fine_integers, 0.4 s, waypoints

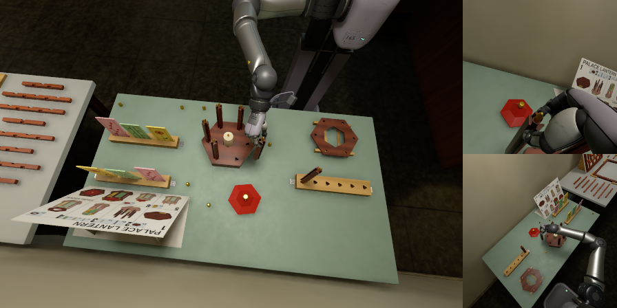R 573 -328 237, 18 33 -92, 87 -49 0, 10, tips 13 22 104, 14 51 106, 5 38 52, -8 36 46. Base. Camera 865 -401 865, -36 -3 -93, -11 99 1
57262,-32807,23689,-25093,-14574,-4924,1018,1272,2183,10444,1354,5093,10584,535,3829,5239,-830,3605,4636,0,0,0

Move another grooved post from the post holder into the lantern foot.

56778,-40266,22445,-25121,-14579,-4915,0,1375,3346,10154,1488,3908,10104,534,3830,5228,-828,3609,4628,2,-4,0
